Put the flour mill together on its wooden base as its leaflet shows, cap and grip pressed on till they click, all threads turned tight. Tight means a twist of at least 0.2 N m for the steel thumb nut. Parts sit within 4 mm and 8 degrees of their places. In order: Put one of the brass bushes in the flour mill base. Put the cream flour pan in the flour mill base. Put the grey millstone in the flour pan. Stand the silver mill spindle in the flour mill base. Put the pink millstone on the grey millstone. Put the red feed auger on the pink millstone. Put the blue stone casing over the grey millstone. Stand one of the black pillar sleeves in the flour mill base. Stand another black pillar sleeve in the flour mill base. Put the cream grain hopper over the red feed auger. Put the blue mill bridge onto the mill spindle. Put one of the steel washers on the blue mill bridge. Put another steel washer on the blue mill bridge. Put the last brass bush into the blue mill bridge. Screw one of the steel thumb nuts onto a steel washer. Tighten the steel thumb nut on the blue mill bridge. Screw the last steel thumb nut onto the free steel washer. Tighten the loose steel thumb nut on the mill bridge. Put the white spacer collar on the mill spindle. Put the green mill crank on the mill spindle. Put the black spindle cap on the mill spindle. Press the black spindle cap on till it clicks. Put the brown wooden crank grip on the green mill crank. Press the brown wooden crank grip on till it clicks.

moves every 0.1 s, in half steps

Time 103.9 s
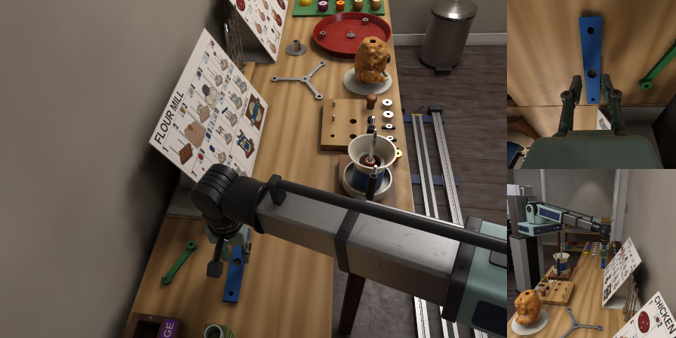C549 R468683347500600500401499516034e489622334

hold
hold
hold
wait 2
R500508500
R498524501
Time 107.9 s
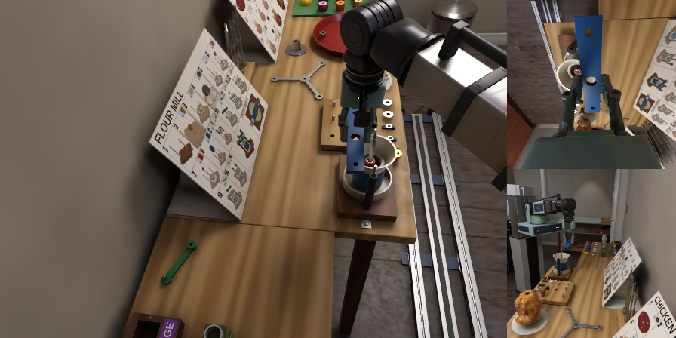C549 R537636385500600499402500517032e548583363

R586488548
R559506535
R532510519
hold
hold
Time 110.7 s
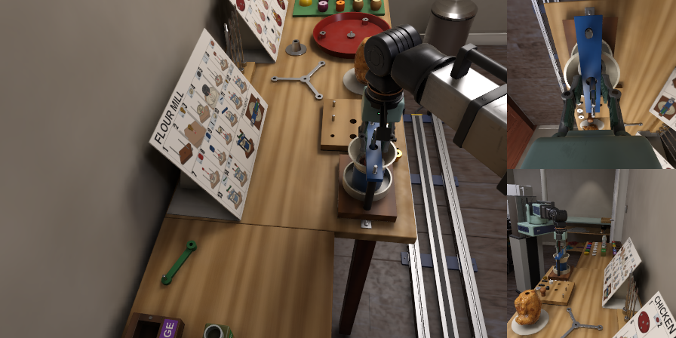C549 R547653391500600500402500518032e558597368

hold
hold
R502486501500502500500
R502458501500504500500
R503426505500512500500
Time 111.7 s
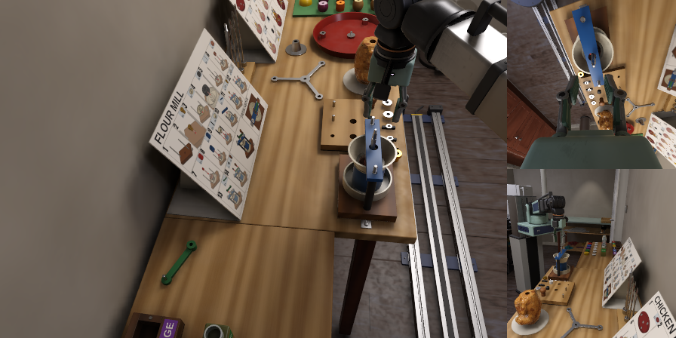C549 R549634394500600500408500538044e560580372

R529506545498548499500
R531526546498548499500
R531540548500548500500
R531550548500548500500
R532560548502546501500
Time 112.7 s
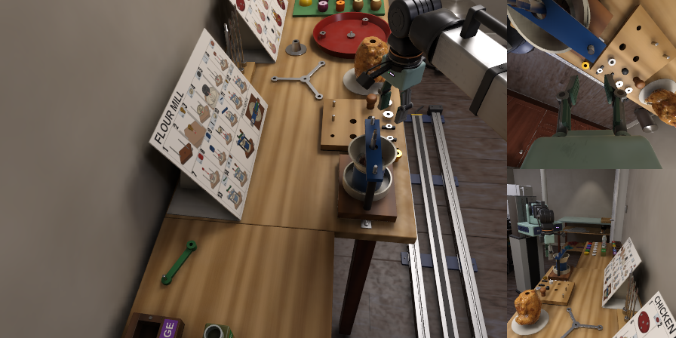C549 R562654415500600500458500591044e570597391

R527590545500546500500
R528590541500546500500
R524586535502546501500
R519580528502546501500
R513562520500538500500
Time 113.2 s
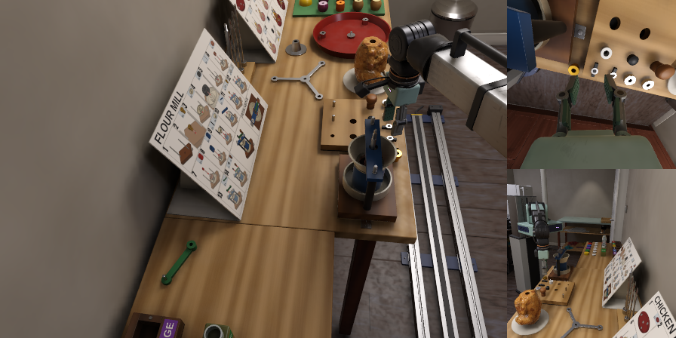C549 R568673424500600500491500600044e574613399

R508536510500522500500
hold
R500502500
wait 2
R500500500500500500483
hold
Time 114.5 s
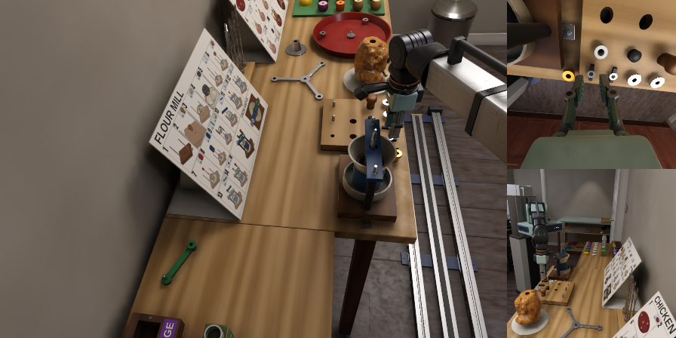C549 R569677425500600500501500600027e575617401

R500534500
R500536500
R500528500
R500516500
hold
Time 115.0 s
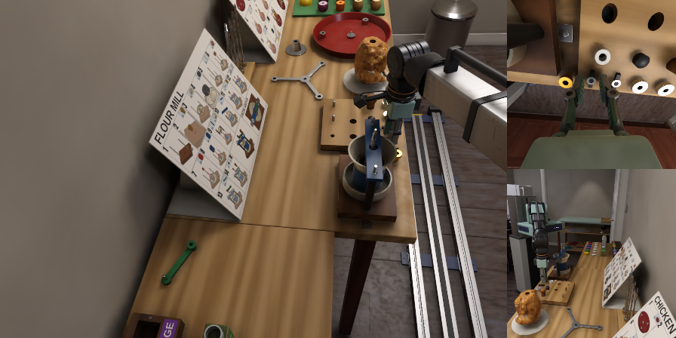C549 R569684425500600500501500600027e575623401

hold
hold
R500500500500500500486
hold
hold
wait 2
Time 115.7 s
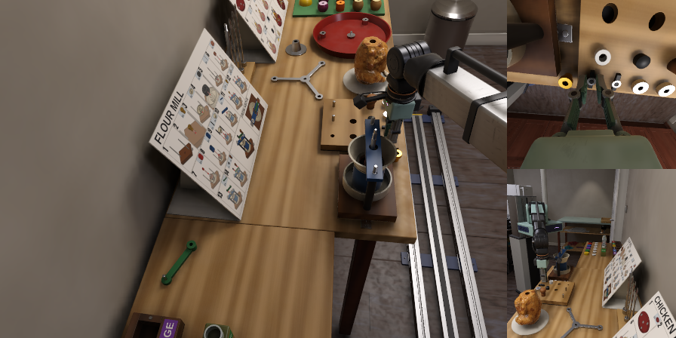C549 R569684425500600500501500600015e575623401

hold
R500496500500500500496
R500474500
R499446498
R495412495
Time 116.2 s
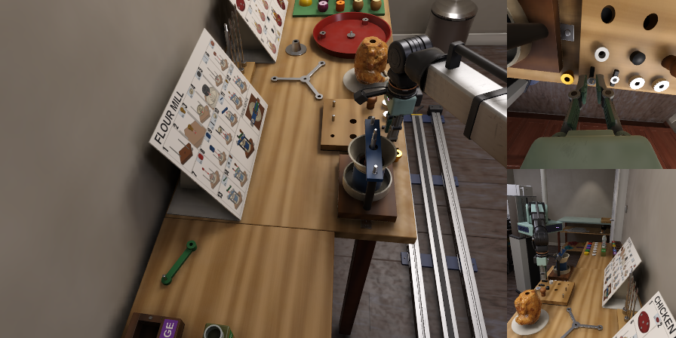C549 R569679425500600500501500600015e575620401

R490390491
R481378485
R475374479
R463378467
R451386458
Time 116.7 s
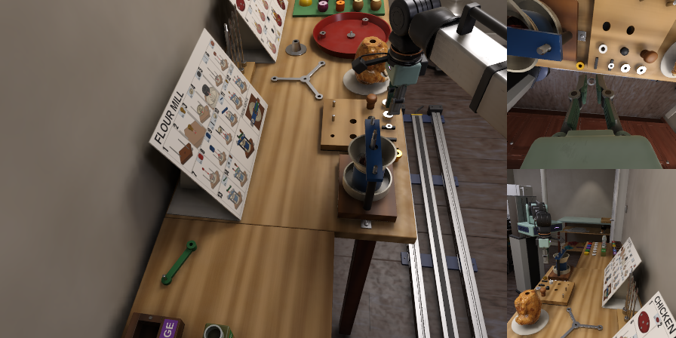C549 R564653421500600500501500600015e572598397

R436402445
R429424439
R435460443
R448494455
R468510473
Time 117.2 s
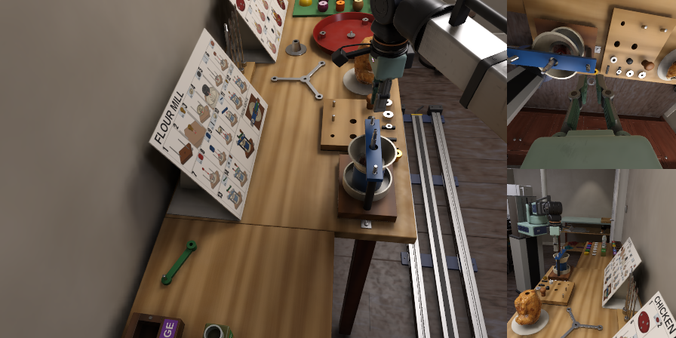C549 R551642409500600500501500600015e561586387

hold
hold
hold
R500514500
R500526500
R500532500
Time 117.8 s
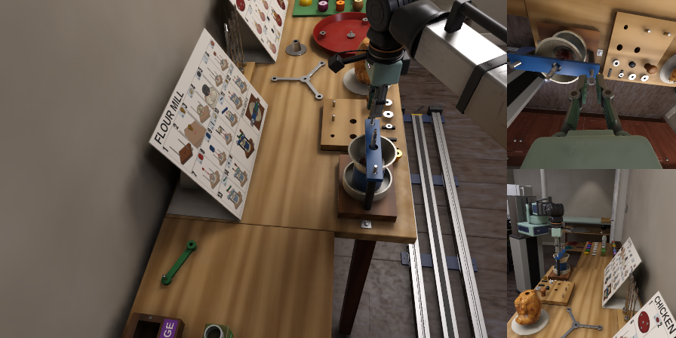C549 R550644408500600500501500600015e559589385

R500528500
R500520500
R500516500
hold
hold
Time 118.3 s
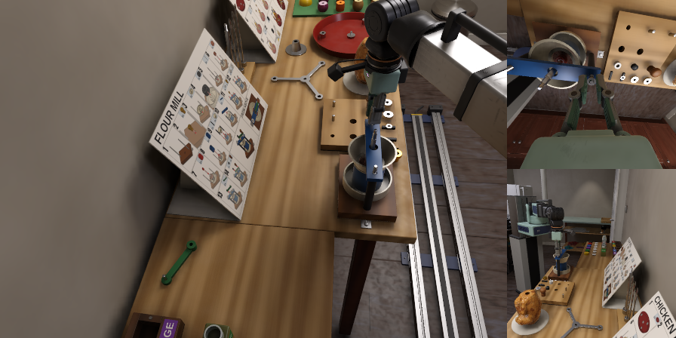C549 R550649408500600500501500600015e559593385

hold
hold
R500512500
R500522500
R500522500
hold
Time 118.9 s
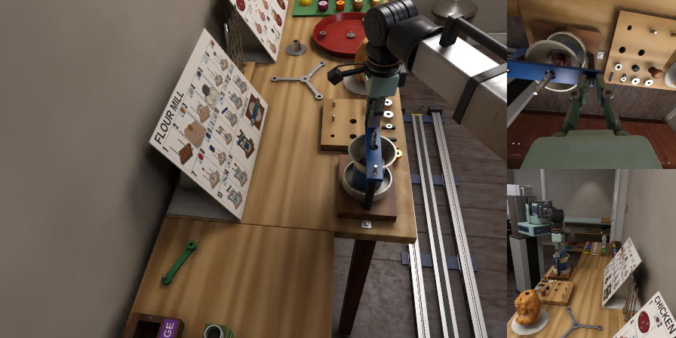C549 R550652409500600500501500600015e559595385

hold
hold
R500500500500500500513
hold
hold
hold
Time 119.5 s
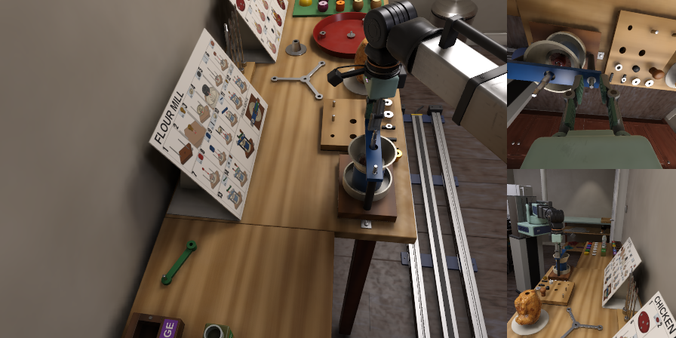C549 R550652408500600500501500600028e559595385

R500494500
R501472502
R506450508500502500500
R525446532500508500500
R546464560500512500500
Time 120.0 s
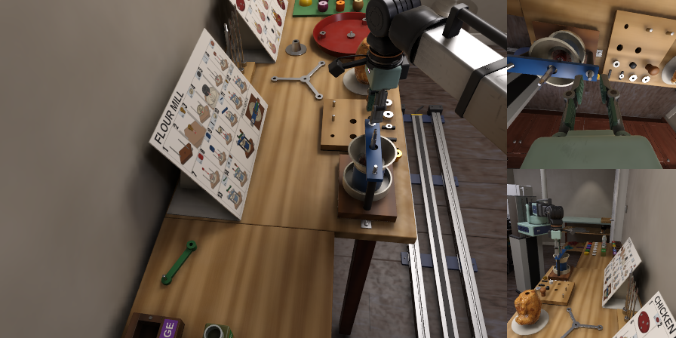C549 R551646410500600500502500600028e560590387

R561508581500514500500
R565550588500514500500
R563584581500512500500
R558602576501512498500
R552612566501510498500
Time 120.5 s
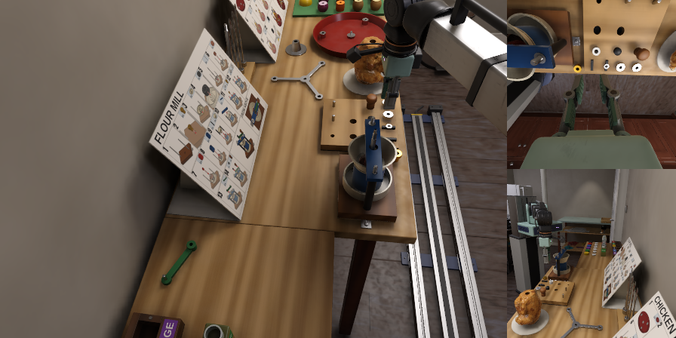C549 R564655427500600500512500599028e571598403

R544614558501510498500
R534606542500508500500
R521590529500508500500
R511558513
R505530505
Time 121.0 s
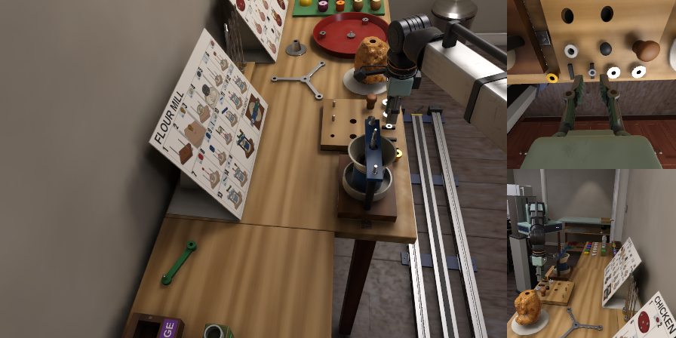C549 R570676436500600499518501598028e576616412

hold
hold
hold
R500514500
R500528500
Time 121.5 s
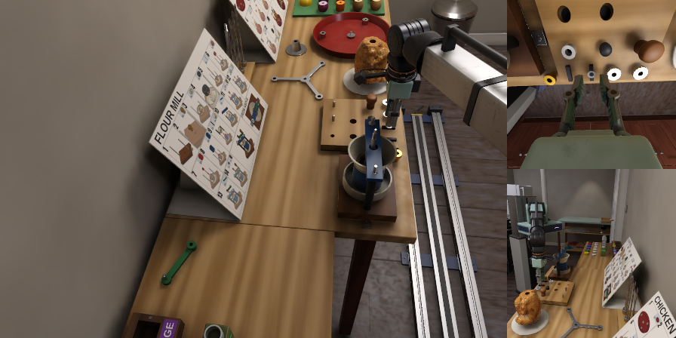C549 R571678436500600500518500598028e576618412

R500538500
R500536500
R500522500
R500510500
hold
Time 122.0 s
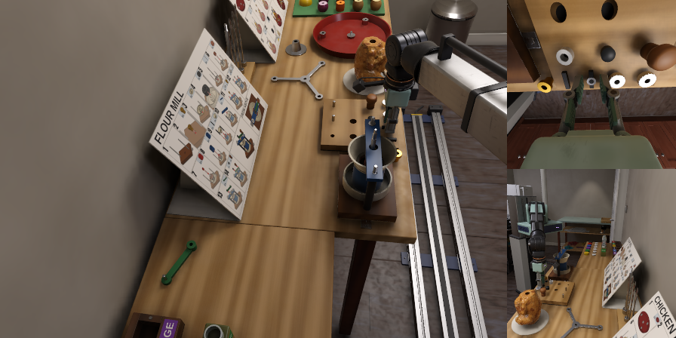C549 R571684436500600500518500598028e576623412

hold
R500500500502500501484
hold
hold
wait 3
R500496500498500499496
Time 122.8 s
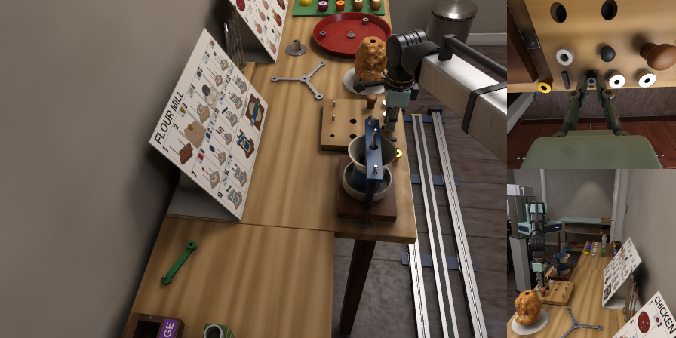C549 R571684436500600501518499598015e576623411

R501476498
R499450498
R495418488
R490396477
R484386460
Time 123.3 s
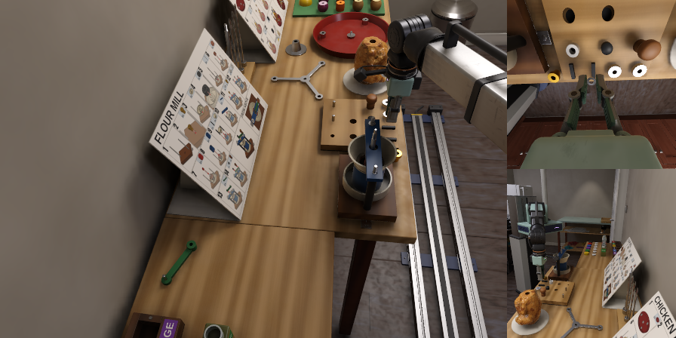C549 R570672434500600500518500598015e576613410

R477386446
R470394434
R465402424
R463412415
R461420408
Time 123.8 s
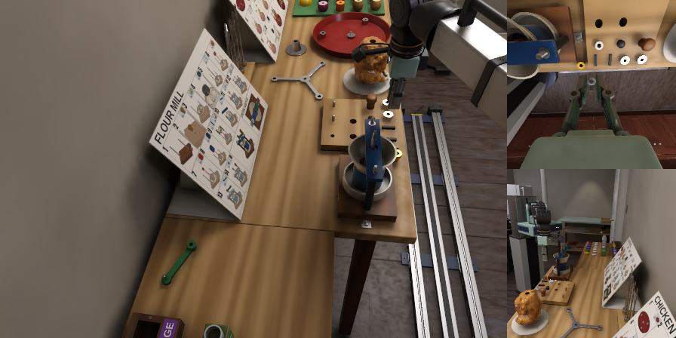C549 R564650421500600500518500598015e571594397

R458428402
R456434397
R454444394
R453452390
R452464387
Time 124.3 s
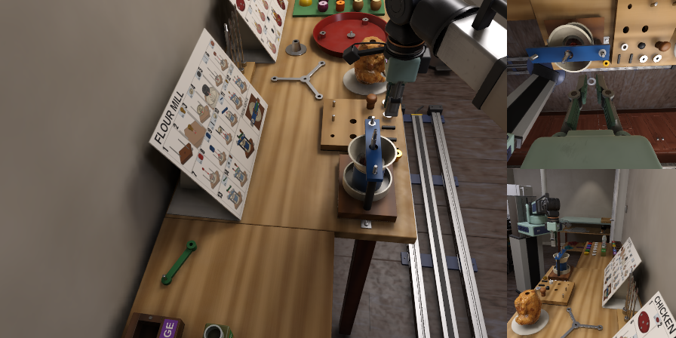C549 R556637401500600500518500598015e564582376

R450478385
R450500387
R454524394
R466548420
R478558451
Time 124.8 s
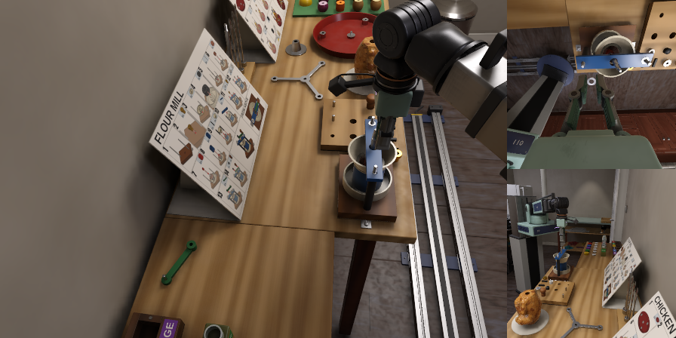C549 R545637376501600500518500598015e557583354

R489546478
hold
hold
hold
R500514500
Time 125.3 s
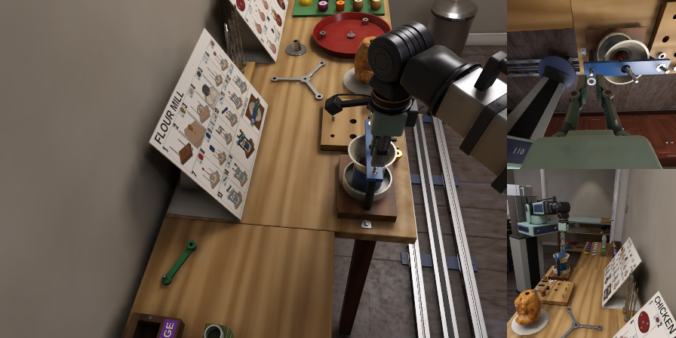C549 R543643373500600500518500598015e556588352

R500528500
R500532500
R500528500
R500518500
R500514500
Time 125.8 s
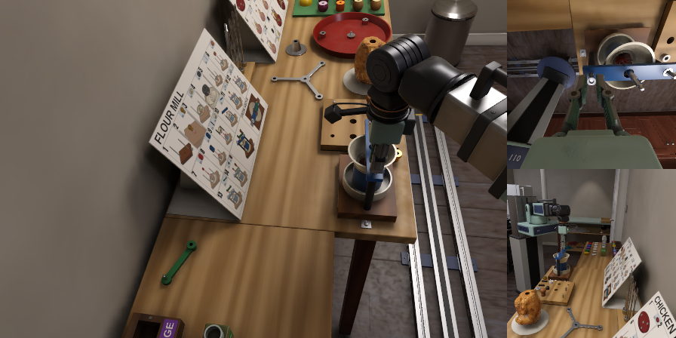C549 R543648373500600500518500598015e556592352

R500510500
hold
hold
hold
R500510500
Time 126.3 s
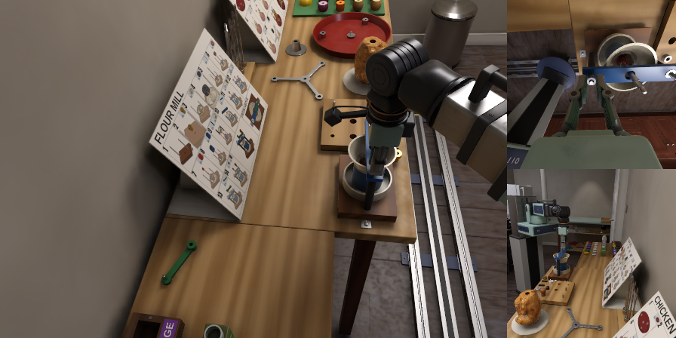C549 R543649373500600500518500598015e556593352

R500520500
R500520500
hold
R500504500
hold
hold
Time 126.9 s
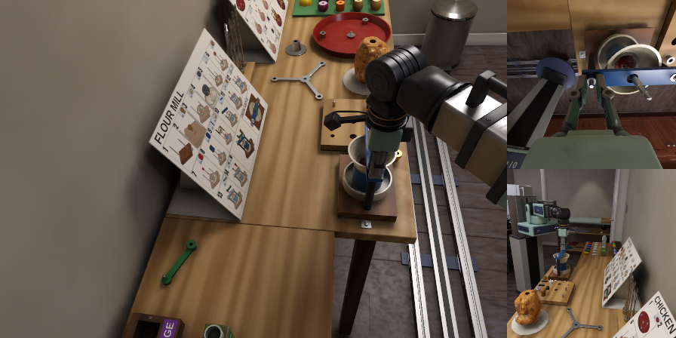C549 R543652373500600500518500598015e556596352

R500500500500500500527
hold
hold
hold
hold
hold
